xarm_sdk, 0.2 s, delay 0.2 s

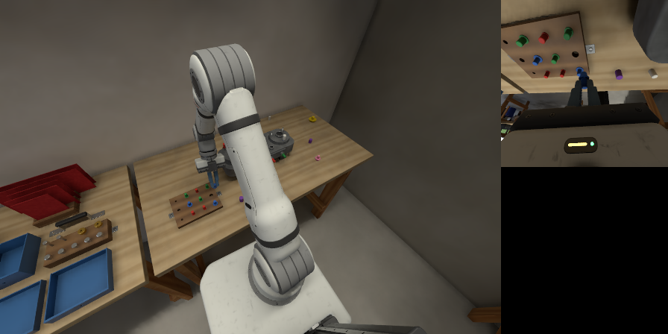R 454 62 105, -43 10 -90, -2 -99 -10, 10. Base. Head -26 49. Camera -6 116 725, 59 -28 -76, -44 -90 0
arm.set_servo_cartesian([453.8, 62.0, 104.5, -173.4, 25.2, 1.8])
arm.set_gripper_position(78)
base.move(0.0, 0.0, 0.0)
head.move(-25.9, 49.4)

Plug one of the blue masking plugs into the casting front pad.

arm.set_servo_cartesian([429.7, 10.7, 113.4, -166.4, 10.4, -1.7])
arm.set_gripper_position(0)
